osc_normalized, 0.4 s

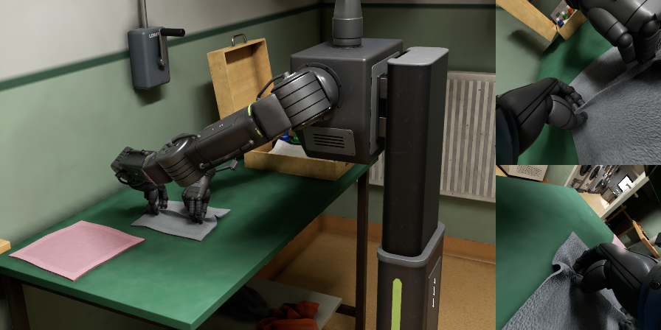R 459 17 833, 0 2 -100, -10 100 2, 7, tips 12 34 102, 19 56 105, 5 52 104, -9 36 47, -18 35 42. L 597 27 834, 1 -2 -100, -10 99 -2, 9, tips 14 -31 102, 19 -53 105, 5 -51 103, -9 -36 47, -18 -35 43. Base. Camera -433 1311 1532, 47 -82 -33, -87 -48 -4

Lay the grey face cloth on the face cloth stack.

[0.003, -0.003, 0.026, 0.000, 0.000, 0.000, 1.00, 0.000, 0.000, 0.000, 0.000, 0.000, 0.000, 0.000, 0.000, 0.000, 0.000, 0.000, 0.000, 0.000, 0.000, 0.000, 0.004, -0.002, 0.022, 0.000, 0.000, 0.000, 1.00, 0.000, 0.000, 0.000, 0.000, 0.006, 0.001, 0.001, 0.009, -0.001, 0.000, 0.000, 0.000, 0.000, 0.000, 0.000, 0.000, 0.000, 0.000]
